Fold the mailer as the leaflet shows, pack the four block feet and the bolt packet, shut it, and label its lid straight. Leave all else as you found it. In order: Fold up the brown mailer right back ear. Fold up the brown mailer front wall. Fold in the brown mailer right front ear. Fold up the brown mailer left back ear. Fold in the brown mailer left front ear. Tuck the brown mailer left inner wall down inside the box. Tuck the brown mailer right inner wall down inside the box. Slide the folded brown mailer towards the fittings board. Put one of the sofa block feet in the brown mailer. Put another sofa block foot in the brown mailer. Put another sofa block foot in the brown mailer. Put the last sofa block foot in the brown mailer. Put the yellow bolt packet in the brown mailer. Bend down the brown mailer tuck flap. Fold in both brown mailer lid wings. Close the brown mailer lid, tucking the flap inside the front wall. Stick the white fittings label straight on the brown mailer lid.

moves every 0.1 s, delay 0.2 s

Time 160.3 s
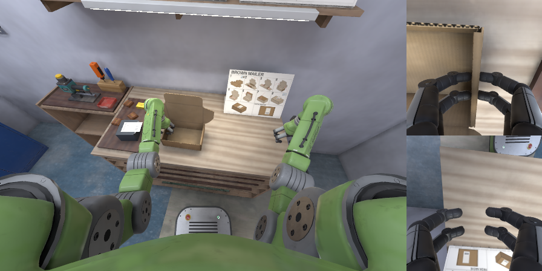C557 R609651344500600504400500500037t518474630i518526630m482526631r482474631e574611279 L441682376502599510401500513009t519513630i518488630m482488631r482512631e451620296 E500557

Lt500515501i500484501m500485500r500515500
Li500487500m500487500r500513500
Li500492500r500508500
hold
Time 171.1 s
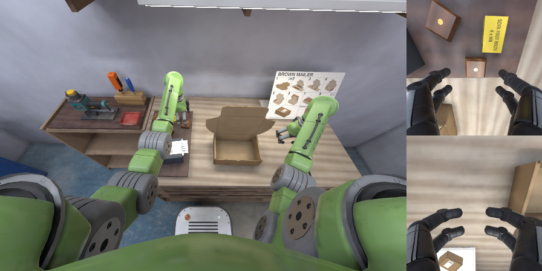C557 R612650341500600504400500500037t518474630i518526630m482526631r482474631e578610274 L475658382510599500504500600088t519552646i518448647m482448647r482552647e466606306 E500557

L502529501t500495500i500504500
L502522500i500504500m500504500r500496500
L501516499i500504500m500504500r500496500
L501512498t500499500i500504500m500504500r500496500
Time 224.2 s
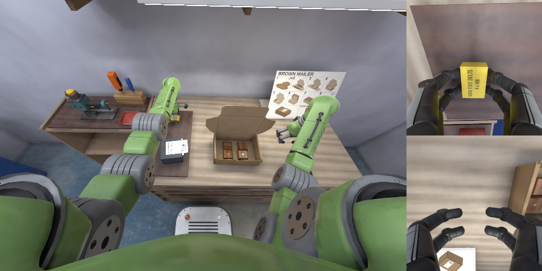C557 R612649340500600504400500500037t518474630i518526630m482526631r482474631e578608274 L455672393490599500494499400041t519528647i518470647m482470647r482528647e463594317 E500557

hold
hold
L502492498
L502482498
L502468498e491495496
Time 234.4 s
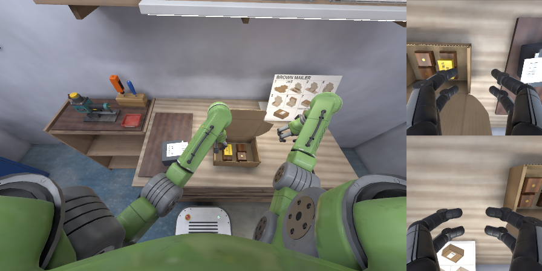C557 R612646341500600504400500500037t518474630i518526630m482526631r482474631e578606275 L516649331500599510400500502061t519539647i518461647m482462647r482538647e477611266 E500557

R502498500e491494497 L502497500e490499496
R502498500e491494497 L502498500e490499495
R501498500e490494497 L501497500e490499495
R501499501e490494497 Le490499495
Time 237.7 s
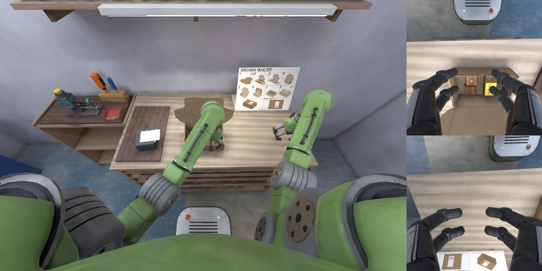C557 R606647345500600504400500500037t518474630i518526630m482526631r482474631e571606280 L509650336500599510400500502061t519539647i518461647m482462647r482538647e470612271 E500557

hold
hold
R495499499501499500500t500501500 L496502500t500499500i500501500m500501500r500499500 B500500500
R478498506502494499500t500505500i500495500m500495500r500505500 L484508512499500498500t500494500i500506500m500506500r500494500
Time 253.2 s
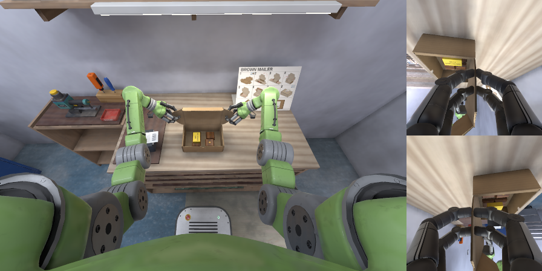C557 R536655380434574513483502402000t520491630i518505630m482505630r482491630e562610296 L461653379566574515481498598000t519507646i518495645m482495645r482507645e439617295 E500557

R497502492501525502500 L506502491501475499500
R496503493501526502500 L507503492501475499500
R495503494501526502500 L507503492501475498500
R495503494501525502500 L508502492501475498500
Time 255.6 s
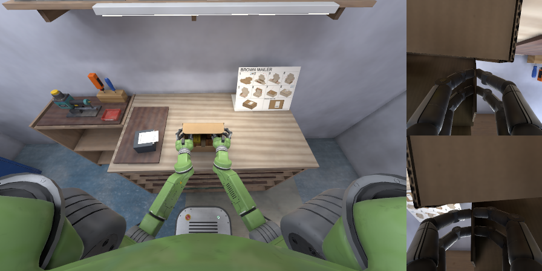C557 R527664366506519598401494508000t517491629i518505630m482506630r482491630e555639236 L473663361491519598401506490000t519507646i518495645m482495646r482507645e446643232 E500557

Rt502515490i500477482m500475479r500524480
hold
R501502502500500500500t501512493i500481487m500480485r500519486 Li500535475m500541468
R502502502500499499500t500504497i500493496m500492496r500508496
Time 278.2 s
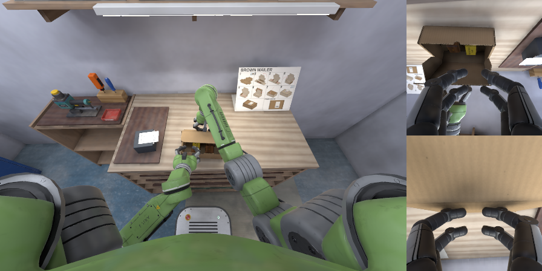C557 R504650360501599512400500505025t518480630i518521631m482520631r482480631e534610285 L486642320504562578400500505024t519520647i518480647m482480646r482520647e430628223 E500557

Ri500499500 L512496517
Ri500499500 L508498510498500500500
L504500505498500500500
Le509519510
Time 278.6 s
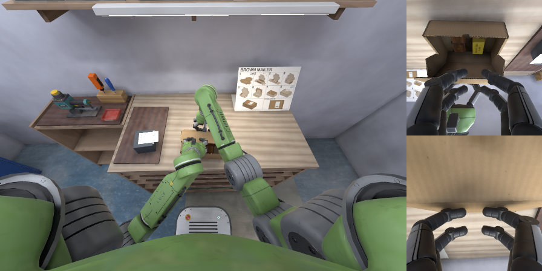C557 R504651360501599512400500505025t518480630i518521631m482520631r482480631e533610285 L493639329503570572400499505024t519520647i518480647m482480646r482520647e444630234 E500557

hold
Ri500499499 Le506519507
Le506519507
hold
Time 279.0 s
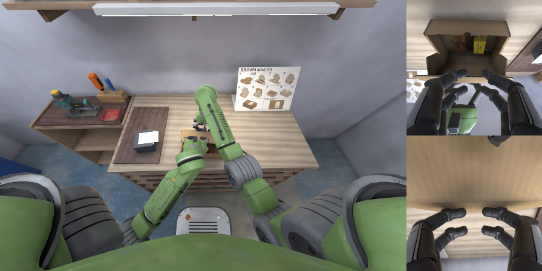C557 R504650360501599512400500505025t518480630i518521631m482520631r482480631e533610285 L494639330503571570400500505024t519520647i518480647m482480646r482520647e445630236 E500557

Ri500499500 L501503501
R502502500500501501500 L501511499
L501519498
R501504500 L501521498
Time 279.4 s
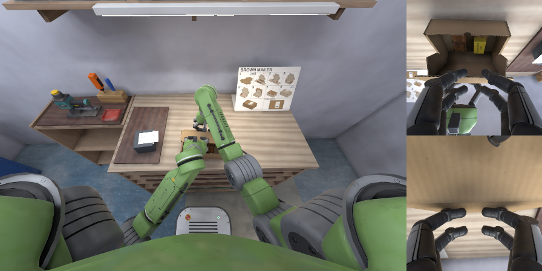C557 R504650360501599512400500505024t518480630i518520630m482520631r482480631e533610285 L494639330503571570400500505024t519520647i518480647m482480646r482520647e446631236 E500557

R501507503 L501520499
R501515510497500500500 L501518502
R502522517495500500500 L501517505
R503527522495500500500 L501518508
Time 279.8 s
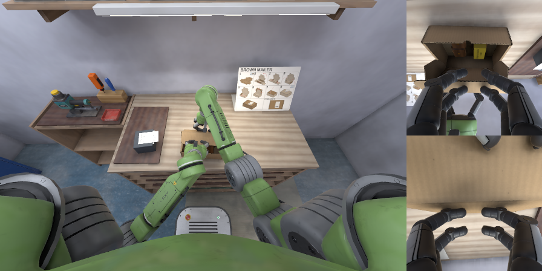C557 R504651360500599512400499506023t518480630i518519630m482520631r482480631e534610285 L494647329503571571400500505024t519520647i518480647m482480646r482520647e443632234 E500557

R503528522495500501500 L501519509
R502521516497500501500 L501517509
R501512509499500500500i500501501 L501515510
R501507504 L501515509
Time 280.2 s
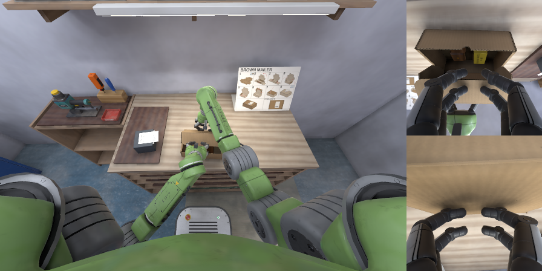C557 R505662367500600503400500506023t518480630i518519630m482520631r482480631e532609294 L494654332503571570400500505024t519520647i518480647m482480646r482520646e443633234 E500557

R501505501502500501500 L501513506m500499501
L501508504
hold
Rt500500501i500501501 L501502503
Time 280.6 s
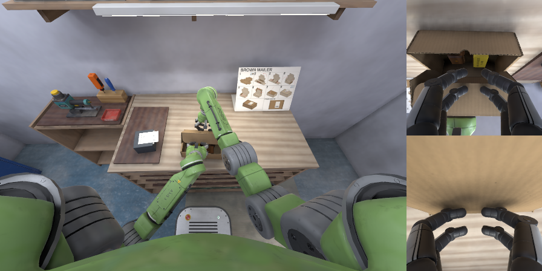C557 R505664369500600503400499506023t518480630i518519630m482520631r482480631e532609296 L494659335503571571400499505024t519520647i518480647m482481646r482519646e444635234 E500557

hold
Ri500502501 L501502502500500500500
Lm500498501
R500505499501499499500t500499501 L501504501
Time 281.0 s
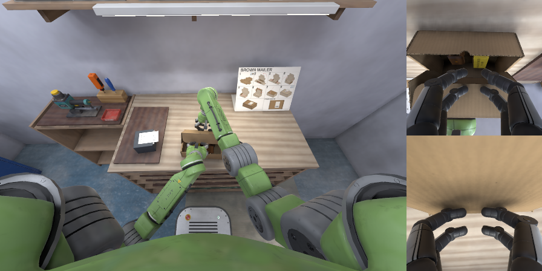C557 R505665369499600504400499506023t518480630i518520630m482520631r482480631e532609296 L494660335503571571400500505024t519520647i518480647m482481646r482520646e444635234 E500557

R500506497503499499500 L502506500
R501507496504500500500 L501510498
R501508495506500500500 L501513496m500497501
R500510494507500499500 L501517495
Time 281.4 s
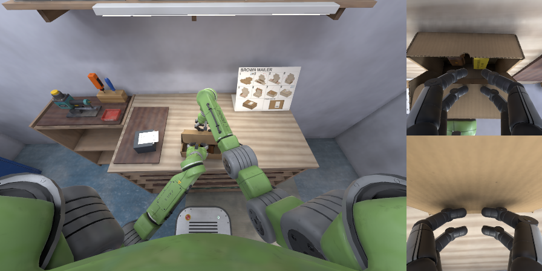C557 R505665369500600507400500506023t518481630i518520630m482520631r482480631e532611294 L494661334503571571400500505024t519520647i518480647m482481647r482520647e444635234 E500557

R500510494508500499500t501498502 L501518495
R500510494507500500500i500502502 L501516496
R501511495505500500500 L501514498m500497501
R501512496 L501512498
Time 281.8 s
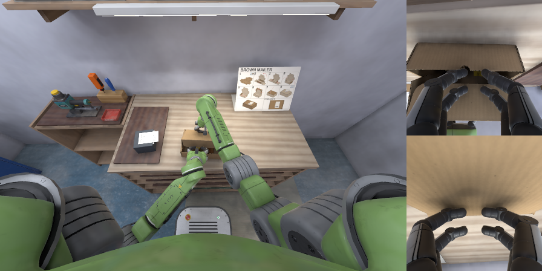C557 R505666367501598518400500506023t519480630i518520630m482520631r482480631e533616287 L494668332503571571400500505024t519520647i518480647m482480647r482520647e441635232 E500557

R501512496 L501511498m500497500
R501511497t500498502 L500507499
hold
L501501502m500499500
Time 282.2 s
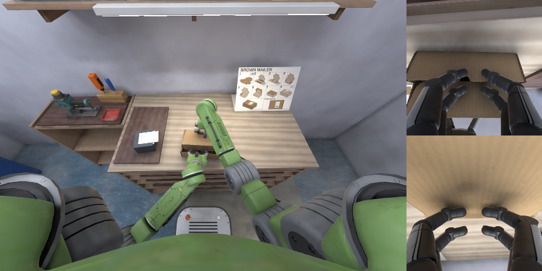C557 R505668366500598521400499506024t519480630i518520630m482520631r482480631e534619284 L494672330503571571400499505024t519520647i518480647m482479647r482520647e440635231 E500557

R501507499
R501507498i500502502 Lm500501500
R501506492 L501497502
R501506486t499498503 L500495500500500499500
R501506481t499498502 L499497495
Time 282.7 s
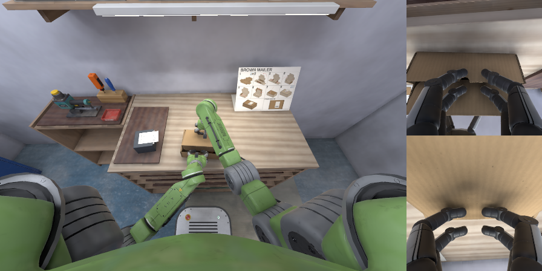C557 R505668366500598521400499506024t519480630i518520630m482520631r482480631e534619283 L494672330503571571400499505024t519520647i518480647m482478647r482520647e440635230 E500557

R500507477 L498502491
R500511475 L498511493
R500515474 L498517497m500500501
R499516476 L498512501
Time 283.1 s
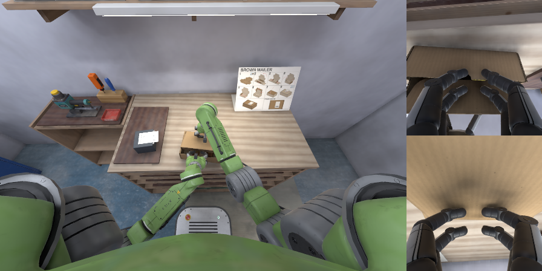C557 R504667359500598522400499506024t518480631i518520630m482520631r482480631e536621277 L493672327504571570400500506023t519520647i518481646m482480646r482520647e437635228 E500557

R499516480 L499505502m500501500
R501517487 L499503502
R501517493 Li500499501
R501518496i500504504 Lm500502499
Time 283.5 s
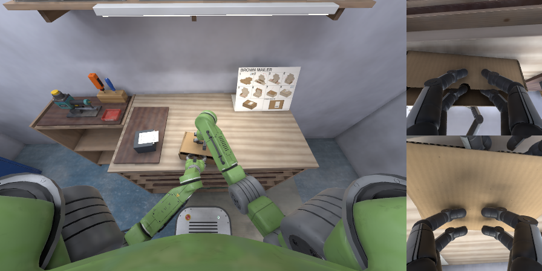C557 R504670350500598522400499506023t518480630i518519629m482520631r482480631e538623270 L492676326504571570400500506023t519520647i518481646m482479648r482520646e436635227 E500557

R501519496499500499500
Rt501497504
Ri500505505 Li500498501m500503498
Rt501497505i500505506
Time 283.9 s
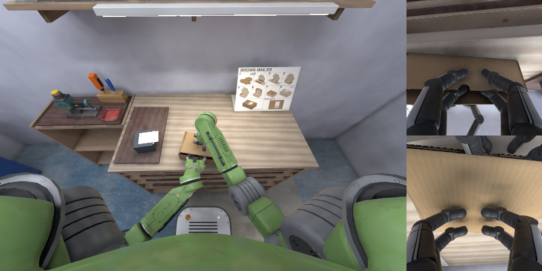C557 R503670350500598522400499506022t518481629i518519629m482520631r482480631e538623270 L491677326503571570400498506023t519520647i518481646m482479648r482519646e436635228 E500557

Ri500506506 Lm500503498r500502501
R501516496 Li500498502
R501510498t500496505i500506506
R500503501t500496505i500507506 Lm500503499r500502501
R500500502i500507506 L500498503i500497502m500503499r500502501
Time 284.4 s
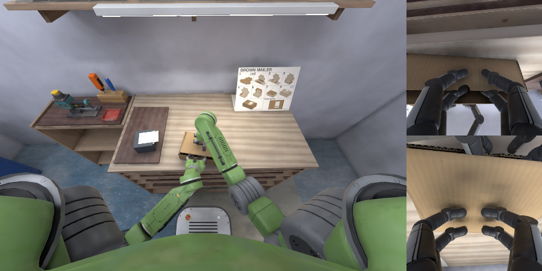C557 R503670350500598521400499506022t519481630i518519629m482520631r482480631e538623270 L491677326503571570400498507023t519520647i518481646m482480647r482519646e436635228 E500557

R501499503t500496504 L500496503
R501500502i500506504 L500494501i500497501
R501502502t500498501 L500492500i500497500
R501504501t500499500i500504502 L500493497i500500499
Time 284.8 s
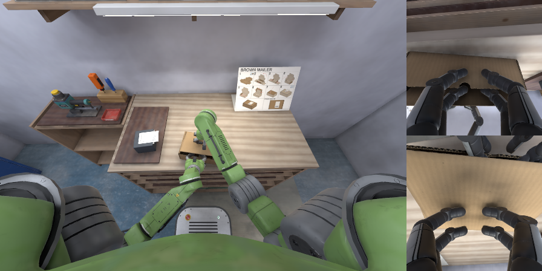C557 R504668350501598521400499506027t519478634i518521633m482520631r482480631e538622271 L492675326504571570400499506024t519520647i518479648m482480646r482521647e436635227 E500557

Rt500499499i500504501 L500494495i500501499m500501500r500499500
R501505500t500500499 L499495491i500502499r500499499
Rt500501498i500503500 L498496487m500499500
Rt500502498 L497498483m500498501
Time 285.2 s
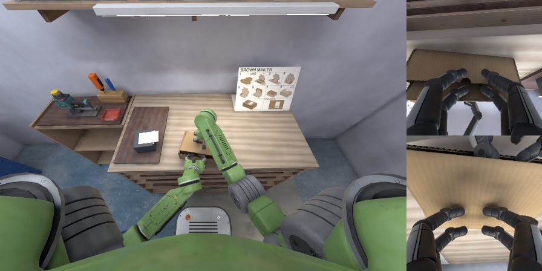C557 R504667350501598521400499506029t519477633i518522633m482520631r482480631e538622271 L491672323504571570400500506025t519520647i518479647m482483645r482521647e434634226 E500557

Rt500502498i500501500 L497499481m500497501
L498500486
L499501492
Ri500500501
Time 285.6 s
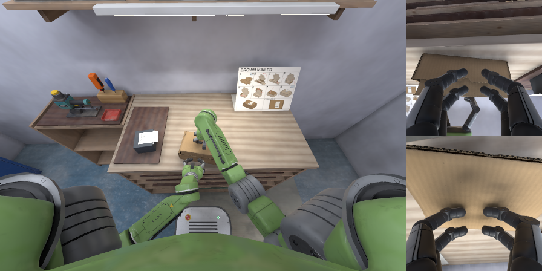C557 R504668350501598521400499506027t519479631i518522632m482520631r482480631e538622270 L490670315504571571400501505024t519520647i518480647m482481646r482520646e428631224 E500557

Ri500499500 L501501500
hold
L501502501
Ri500499500
Ri500498500
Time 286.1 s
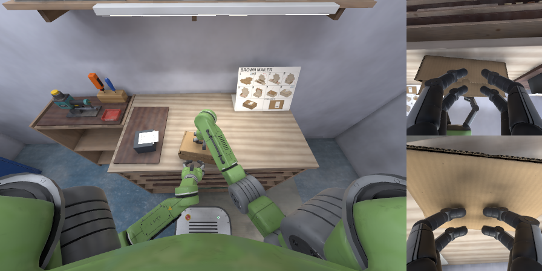C557 R504668350501598521400499506026t519480631i518522631m482520631r482480631e538622270 L490670313504571571400500505024t519520647i518480647m482480646r482520646e426630224 E500557

hold
hold
L501502502
Ri500499500
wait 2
R501505500i500499500
R501509500
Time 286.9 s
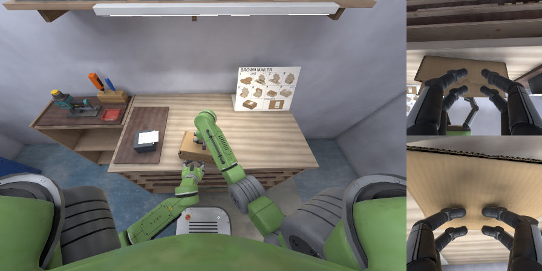C557 R504668350501598521400500506024t519480631i518520631m482520631r482480631e538622270 L490670314504571571400500505024t519520647i518480647m482480646r482520646e426630224 E500557

R501511499
R501511499
R501511499
R500510500
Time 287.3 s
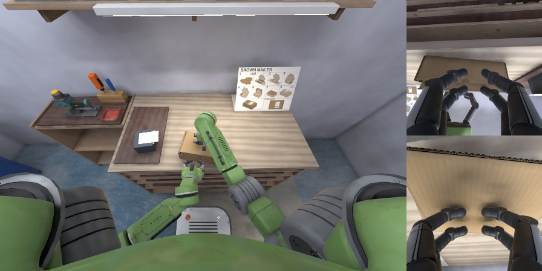C557 R504670350501598521400500506023t519480630i518519630m482520631r482480631e538623270 L490670314504571571400500505024t519520647i518480647m482480646r482520646e426630224 E500557

R500509500
R501508501
R501506501i500501501
R501505501
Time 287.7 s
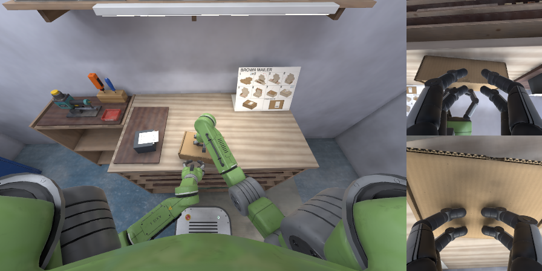C557 R504673349501598521400500506023t519480630i518519630m482520631r482480631e538624269 L490670314504571571400500505024t519520647i518480647m482480646r482520646e426630224 E500557

hold
Rt500500502i500502502
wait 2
R500495501t500504501i500496501m500495500r500505500 L497480501e498499498
R503484501500499500500 L491460501498499502500e502500499
R518476504501493500500t500504500i500495500m500495500r500505500 L482466504493494510500
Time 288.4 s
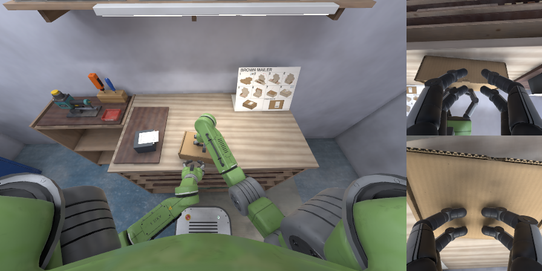C557 R504673349501598521400500506023t519481630i518519630m482520631r482480631e538624270 L490670314504571571400500505024t519520647i518480647m482480646r482520646e426630224 E500557

R534476505501487500500t500503498i500494497m500494497r500505498 L476480509488490517500
R542478505500484500500t500509494i500485491m500485491r500514492 L474486512485488520500
R542480505500482500500t500499499i500498499m500498499r500501499 L473487512484487522500
R539487505500479500500t500503499i500494498m500494498r500506498 L472487513484486522500
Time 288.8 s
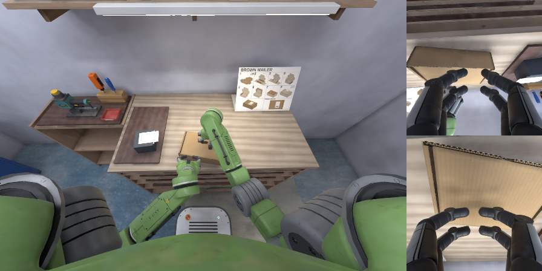C557 R511664350499598522400500496013t519485631i518514631m482515630r482486630e542622268 L482657315490577563401488499024t519520647i518480647m482480646r482520646e434631227 E500557

R536494505500476500500t500496504i500507505m500507505r500494505 L472489516485486522500
R534498504501475500500t500498502r500495503e511504502 L474496530486487521500e536484541
R534498504501475500500i500506503m500506503e506505501 L476503544486488520500e537480550
R535498505501475500500 L478506550486488520500
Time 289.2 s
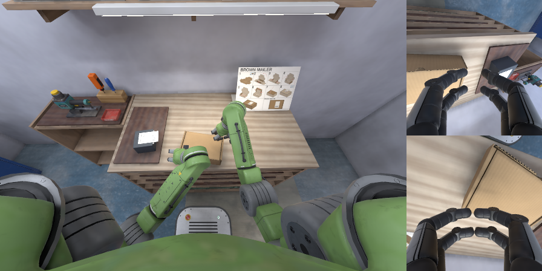C557 R528657351491597521407499464003t519488629i518508628m482508628r482492628e546622267 L468651319455580539411456487024t519520647i518480647m482480646r482520646e449629241 E500557

R533498505500476500500 L479507551487489519500
R520500503500485500500 L480507549488490518500
L480506546488490517500
L481505540490492515500
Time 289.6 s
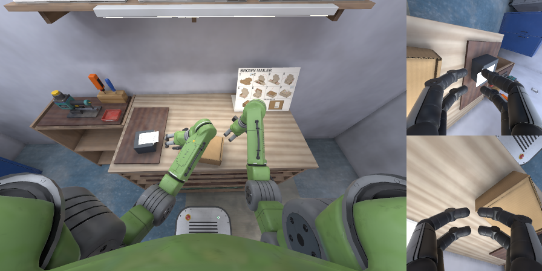C557 R542656353483597518427500432012t519486630i518514631m482514631r482486630e551624270 L457654338428568512431430485024t519520647i518480647m482480646r482520646e465623265 E500557

Re500499500 L483505535491493513500e514475553
L486505530492494511500
L491503522495497507500
R501502501 L496503513498499504500
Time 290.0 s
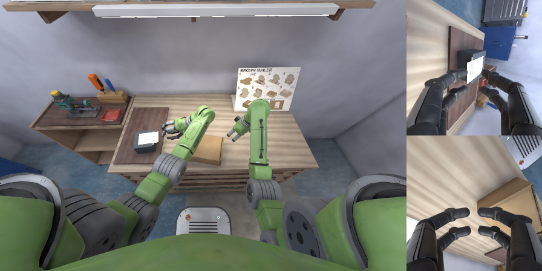C557 R544656352483597517430500429012t519486630i518514631m482514631r482486630e552624270 L449655354414549490451413490024t519520647i518480647m482480646r482520646e473614291 E500557

L498503505
hold
hold
hold
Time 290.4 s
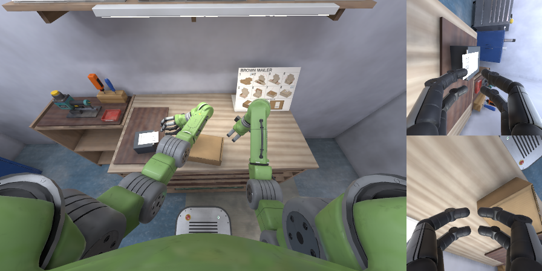C557 R544656352483597517430500429012t519486630i518514631m482514631r482486630e552624269 L446655360411542484459409493024t519520647i518480647m482480646r482520646e475609302 E500557

hold
hold
R500502502 L500502503
R499502502
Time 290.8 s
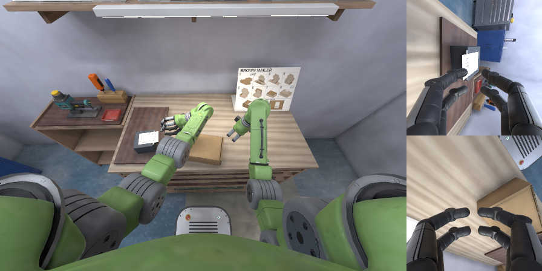C557 R544656352483597517430500429012t519486630i518514631m482514631r482486630e552624270 L446655360411542484459409493024t519520647i518480647m482480646r482520646e475609302 E500557

R499502502
hold
hold
L498504501499500501500
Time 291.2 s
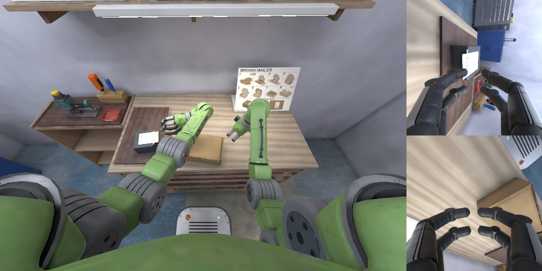C557 R544656352483597517430500429012t519486630i518514631m482514631r482486630e552624270 L446655361411542484459409493024t519520647i518480647m482480646r482520646e475609302 E500557

L489515499499500504500
L480527496499501508500
L477533495499501508500
L478532496499501506500
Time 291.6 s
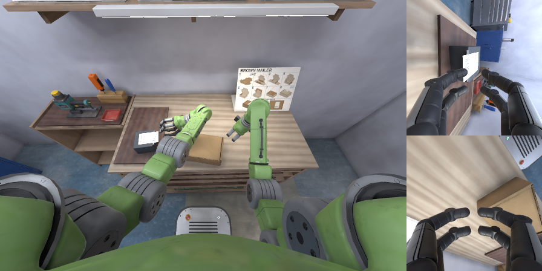C557 R544656353483597517430500429012t519486630i518514631m482514631r482486630e552624270 L442659360409538484463407493024t519520647i518480647m482480646r482520646e474610302 E500557

L483522499
L489511500
L493505500
L494503500
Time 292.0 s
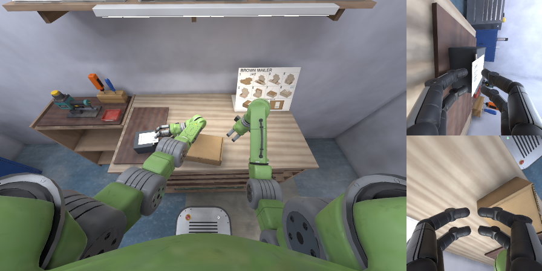C557 R544656352483597517430500429012t519486630i518514631m482514631r482486630e552624270 L434669357406531484470405495024t519520647i518480647m482480646r482520646e472614304 E500557

hold
hold
hold
hold
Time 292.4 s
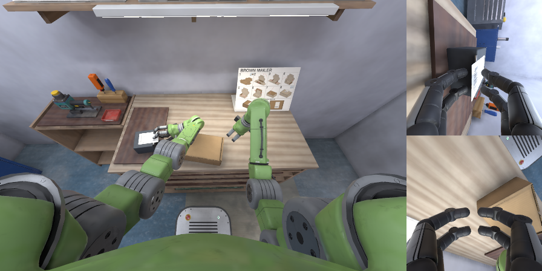C557 R544656353483597517430500429012t519486630i518514631m482514631r482486630e552624270 L431670357406531485469405495024t519520647i518480647m482480646r482520646e470616302 E500557

Lt500496500i500503500m500502500r500498500
Lt500494500i500506500m500505500r500496500
Lt500494500r500496500
Lt500494500i500506500m500505500r500496500
L500502502t500494500i500506500m500505500r500496500
Lt500494500i500506500m500505500r500496500
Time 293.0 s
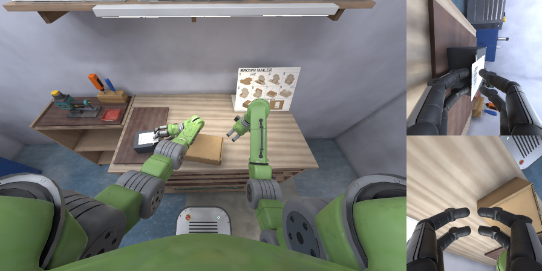C557 R544656352483597517430500429012t519486630i518514631m482514631r482486630e552624270 L432670357406531485469405495014t519514647i518484647m482484647r482517646e470616302 E500557

Lt500494500i500506500m500505500r500496500
Lt500495500i500506500m500505500r500496500
Li500505499m500505500r500496500
Lt500500499i500501499m500505500r500495500
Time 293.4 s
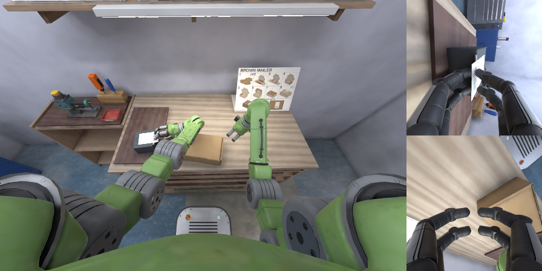C557 R544656352483597517430500429012t519486630i518514631m482514631r482486630e552624270 L431670357406531485469405495000t519507647i518491647m482489647r482513646e470616302 E500557

Lt500500499m500504500r500495500
Lm500501500r500495500
Lt500494498i500507497m500506497r500496498
Lt500488495i500516493m500515492r500488493
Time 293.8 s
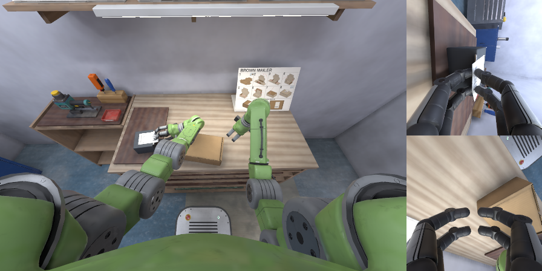C557 R544656352483597517430500429012t519486630i518514631m482514631r482486630e552624270 L431670357406531485469405495000t519507647i518492647m482493647r482508647e470616302 E500557

Lt500482491i500524487m500524486r500480488
Lt500482490i500524486m500525485r500478487
Li500523487m500524486r500479488
hold
